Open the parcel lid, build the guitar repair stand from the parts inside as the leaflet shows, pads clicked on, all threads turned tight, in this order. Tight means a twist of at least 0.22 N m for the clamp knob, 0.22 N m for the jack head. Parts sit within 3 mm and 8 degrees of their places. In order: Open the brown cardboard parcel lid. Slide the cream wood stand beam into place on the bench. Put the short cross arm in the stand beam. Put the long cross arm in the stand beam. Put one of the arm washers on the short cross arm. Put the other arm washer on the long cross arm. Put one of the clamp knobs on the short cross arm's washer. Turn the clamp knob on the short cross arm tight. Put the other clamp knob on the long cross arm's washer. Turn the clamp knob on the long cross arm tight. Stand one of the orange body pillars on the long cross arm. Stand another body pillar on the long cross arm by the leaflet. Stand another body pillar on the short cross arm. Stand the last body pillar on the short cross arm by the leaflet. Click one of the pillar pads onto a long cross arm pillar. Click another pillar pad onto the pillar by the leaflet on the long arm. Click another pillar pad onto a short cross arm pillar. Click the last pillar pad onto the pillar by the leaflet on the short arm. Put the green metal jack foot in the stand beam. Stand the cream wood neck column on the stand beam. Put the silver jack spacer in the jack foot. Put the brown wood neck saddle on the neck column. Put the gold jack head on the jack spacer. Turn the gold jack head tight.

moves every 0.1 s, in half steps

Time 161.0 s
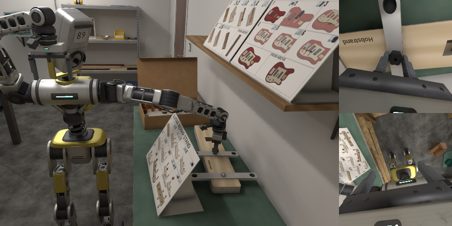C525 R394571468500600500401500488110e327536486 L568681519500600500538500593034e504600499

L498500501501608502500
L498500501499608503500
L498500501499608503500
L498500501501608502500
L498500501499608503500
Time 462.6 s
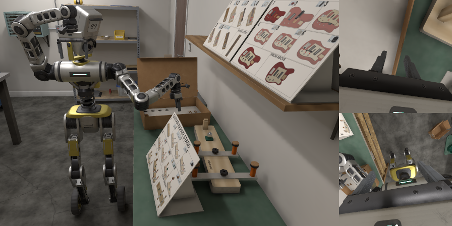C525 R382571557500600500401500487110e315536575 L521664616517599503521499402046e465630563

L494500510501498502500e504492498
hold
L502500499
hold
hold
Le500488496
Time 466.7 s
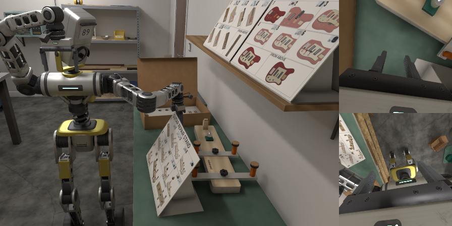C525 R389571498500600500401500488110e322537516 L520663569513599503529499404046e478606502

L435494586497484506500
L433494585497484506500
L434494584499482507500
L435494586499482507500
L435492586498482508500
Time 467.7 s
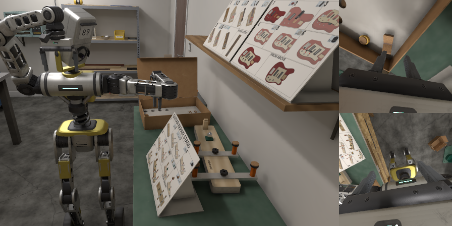C525 R389571498500600500401500488110e322537516 L485662614501600500558499419046e504604542

L467542543499490503500
L485544518
L497528504
hold
L500502500501500502500
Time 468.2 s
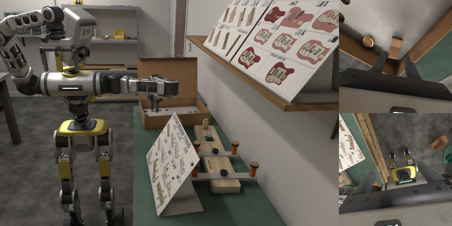C525 R389571498500600500401500488110e322537516 L481669618501600500561499420046e506604551

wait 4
L501500502
hold
hold
hold
L500520500
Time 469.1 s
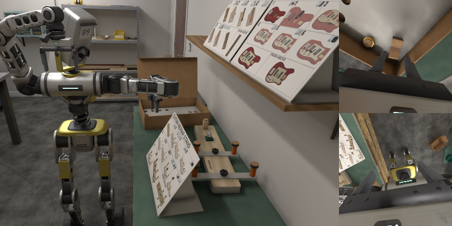C525 R389571498500600500401500488110e322537516 L481669618500600500561500420046e506604551

L499544498
L499564498
L499572498
L499562498
L500544500
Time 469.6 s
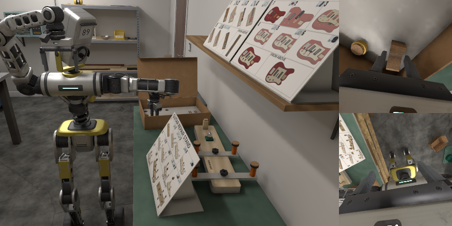C525 R389571498500600500401500488110e322537516 L481686618500600500561500421046e506604555

L500532500
L500524500
L500514500
hold
hold
hold
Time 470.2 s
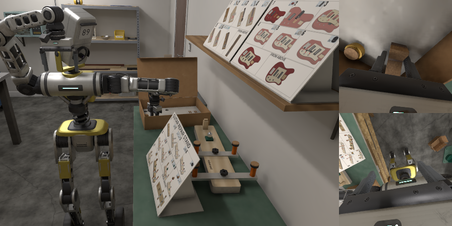C525 R389571498500600500401500488110e322537516 L481690618500600500561500420046e506604557

L500498500500500500460
L500498500500500500460
L500500500500500500460
hold
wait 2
L500474500
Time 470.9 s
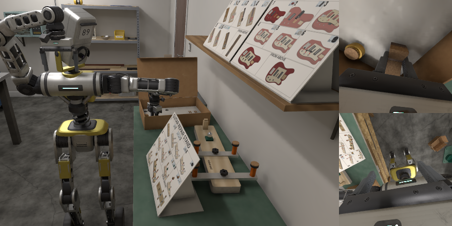C525 R389571498500600500401500488110e322537516 L481690618500600500561500420035e506604557

L500444500
L499416498
L502400499
L519398494499504498500e494508464
L541408487500508500500
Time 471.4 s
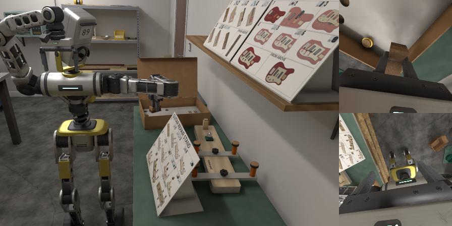C525 R389571498500600500401500488110e322537516 L484665617501600500559500419035e505604549

L567436477500514500500
L590464469500520500500
L603482464498522501500
L605490463499522498500
L605494463499522498500
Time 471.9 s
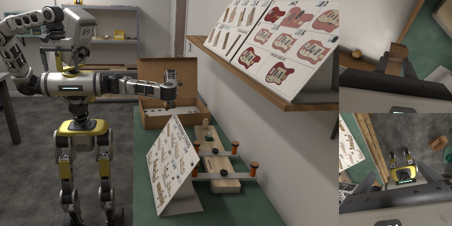C525 R389571498500600500401500488110e322537516 L509657608500600500543500410035e502605537

L603494464499522498500
L603492464500522500500
L605492463501522497500
L605492463501522497500
L604492465499522498500
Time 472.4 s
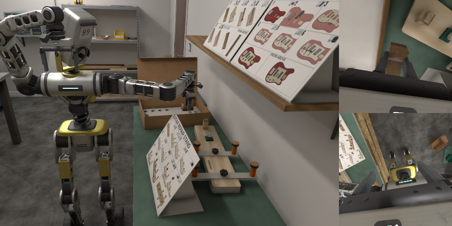C525 R389571498500600500401500488110e322537516 L538655598500600500524500403035e502604535

L604492465499522498500
L604494465499522498500
L598508466499520498500
L585524471499518498500
L557540482501512497500
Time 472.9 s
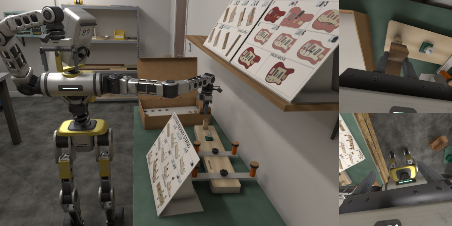C525 R389571498500600500401500488110e322537516 L563658590499600500505500400035e505604546

L527546494
L507530501
L501510502
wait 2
L498502501
L499508503
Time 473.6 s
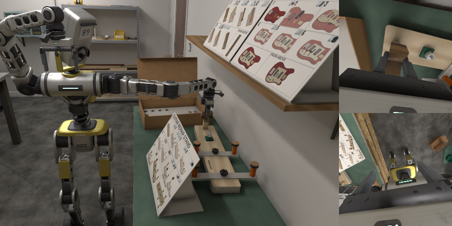C525 R389571498500600500401500488110e322537516 L565663590501600500504500400035e505606548

L499510503
L502510504
L501510502
L501512502
L500510500
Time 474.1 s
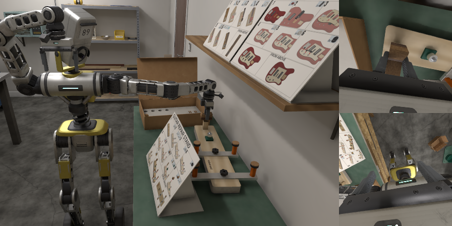C525 R389571498500600500401500488110e322537516 L565666590501600500504500400035e505606549

hold
L500502500
L498502501
L498502501
L501500497
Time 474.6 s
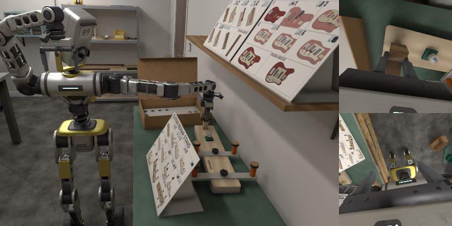C525 R389571498500600500401500488110e322537516 L565667590501600500504500400035e505606549

hold
L502502499
hold
L499502503
L499504503
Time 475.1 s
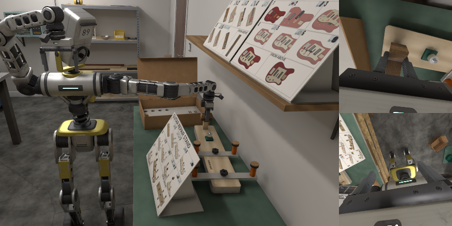C525 R389571498500600500401500488110e322537516 L565668590501600500504500400035e505607549

L498508501
L500510500
L501512497
L500508500
L500506500
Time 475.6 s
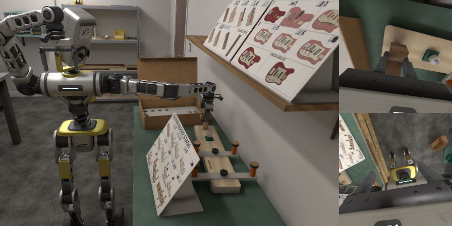C525 R389571498500600500401500488110e322537516 L565670590501600500504500400035e505607550

hold
hold
L500502500
hold
hold
hold
L500500500
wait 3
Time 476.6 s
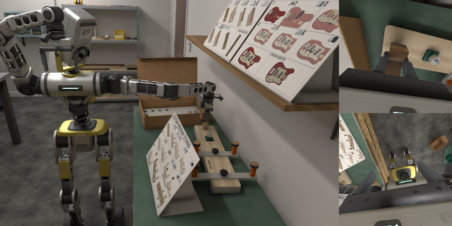C525 R389571498500600500401500488110e322537516 L565670590501600500504500400035e505607549

L500500500500500500510
L500500500500500500509
hold
hold
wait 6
L502478499
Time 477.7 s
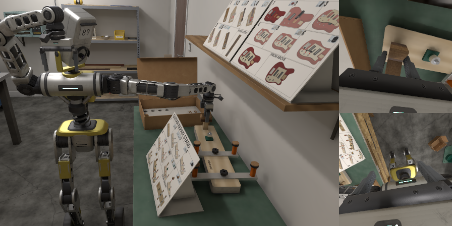C525 R389571498500600500401500488110e322537516 L565669590501600500504500400044e505607549

L502452499
L498424501
L490410503500500500503
L464426513498498501500
L436456524498496501500
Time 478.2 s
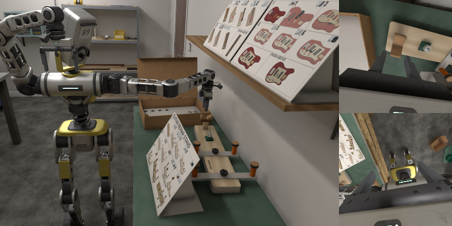C525 R389571498500600500401500488110e322537516 L560650592501600500505500400047e505604547

L418494529500496500500
L410526531500494500500
L406542533501494502500
L405546534501494502500
L406544533
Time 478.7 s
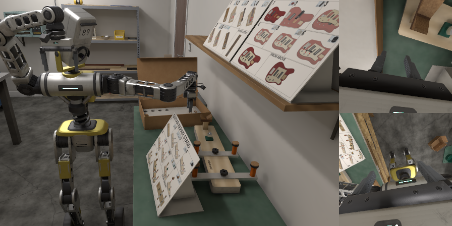C525 R389571498500600500401500488110e322537516 L535658600501600500511500401047e502606536

L412540530499496503500
L429532525499496503500
L449524519501496502500
L472514511
hold
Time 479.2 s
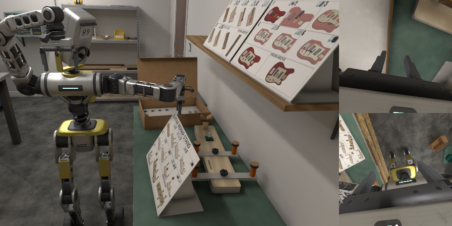C525 R389571498500600500401500488110e322537516 L521664605501600500513500401047e502606535

hold
L500500500
B499500500
B490500500
B475500501
B461500501
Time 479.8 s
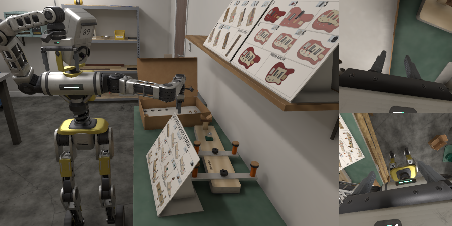C525 R388571504500600500401500488110e322537521 L520664611500600500513500401047e501607540

B457500501
B463500501
B478500501
hold
hold
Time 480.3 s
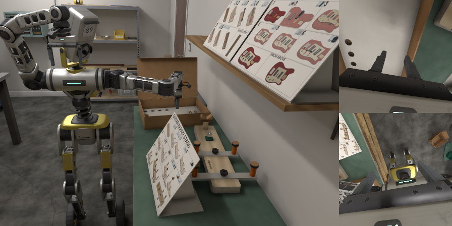C525 R387571518500600500401500487110e320537536 L519664626500600500514500401047e499607556

hold
L500500500
hold
hold
hold
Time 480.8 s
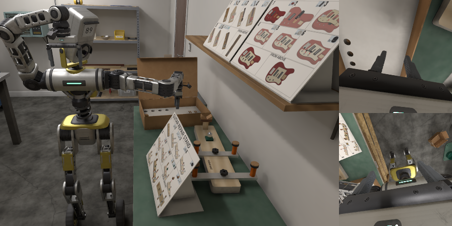C525 R387571518500600500401500487110e320537536 L519664625500600500513500401047e499607555

L478502505
L451504511500498500500
L427506517500496500500
L413508520500496500500
L405510522500496500500
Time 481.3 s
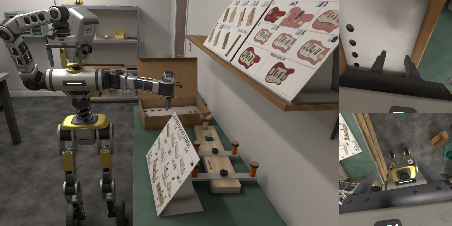C525 R387571518500600500401500487110e320537536 L502666629501600500516500401047e500606556

L402510521501494502500
L402508521499494503500
L402508521498496501500
L405508522500496500500
L411508521501496502500
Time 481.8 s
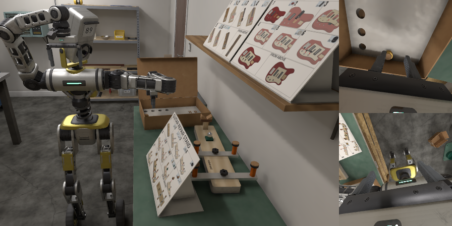C525 R387571518500600500401500487110e320537536 L475668634501600500520500402047e502606566

L429506516501496502500
L449504512
L473502505
L492502502
hold
L500500500
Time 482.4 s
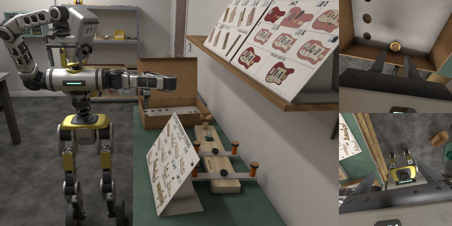C525 R387571518500600500401500487110e320537536 L466669636500600500522500402047e504606575

L500504500
L500522500
L500544500
L498562501
L498572501
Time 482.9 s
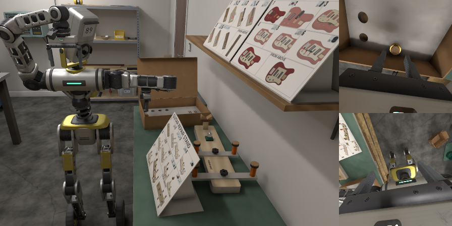C525 R387571518500600500401500487110e320537536 L466678636500600500522500402047e504605577

L500562500
L502546499
L500532500
L500524500
L500514500
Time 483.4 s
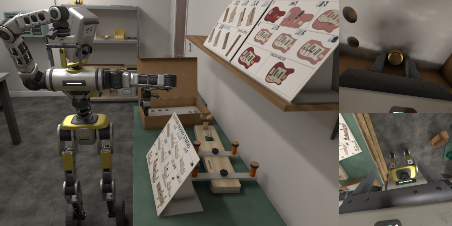C525 R387571518500600500401500487110e320537536 L466690636500600500522500402047e504605582

hold
hold
hold
L500500500500500500460
L500500500500500500460
L500500500500500500460
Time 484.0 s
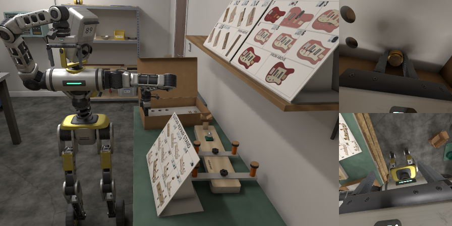C525 R387571518500600500401500487110e320537536 L466690636500600500522500402037e504605582

L500500500500500500490
L500500500500500500490
L500500500500500500490
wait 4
L500472500
L500440500
L500414500
L503398496
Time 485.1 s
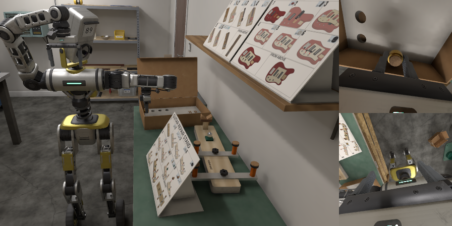C525 R387571518500600500401500487110e320537536 L466676636500600500522500402037e504605577

L519398485e494510451
L540412469498498501500
L562444450
L579476436500498500500
L587494430
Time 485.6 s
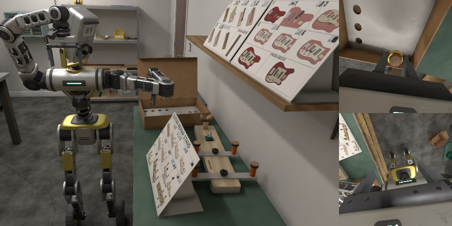C525 R387571518500600500401500487110e320537536 L481660624499600500523501403037e500607557

L587498430499498498500
L587498430
L587498430499498498500
L587498430500496500500e463504449
L588498431e468506458
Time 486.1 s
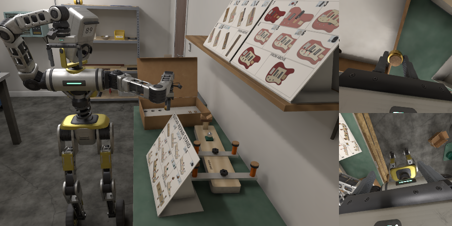C525 R387571518500600500401500487110e320537536 L505660606499600500525500403037e489608537

L588498431499498498500
L587498430499498498500
L587498430499496498500
L587498430
L588498431
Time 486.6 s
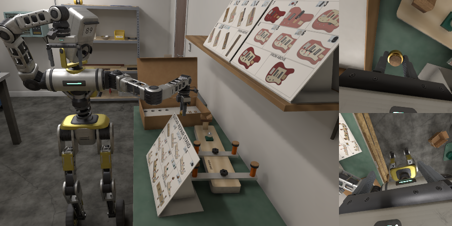C525 R387571518500600500401500487110e320537536 L529660587500600500527500404037e484608531

L588498431500498500500
L588498431
L588498431499496498500
L588496431
L586500432
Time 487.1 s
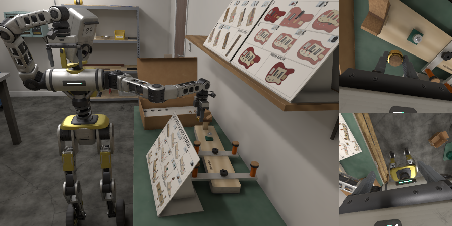C525 R387571518500600500401500487110e320537536 L553659568499600501529501404037e488607535

L582512437499498498500
L572526445499496498500
L547540465
L523548488
L509532500
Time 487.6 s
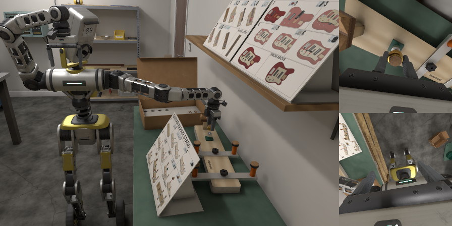C525 R387571518500600500401500487110e320537536 L566668558499600500531500405037e495610546

L503510501
hold
hold
L499502503
L498506501
L500510500
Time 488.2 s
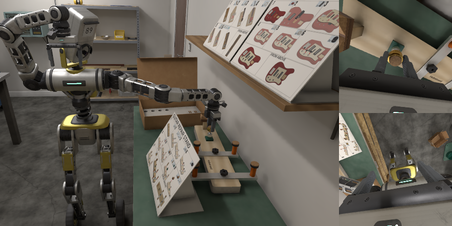C525 R387571518500600500401500487110e320537536 L566670558500600500531500405037e495611547

L500510500
L498510501
L498508501
L499504498
L499502498
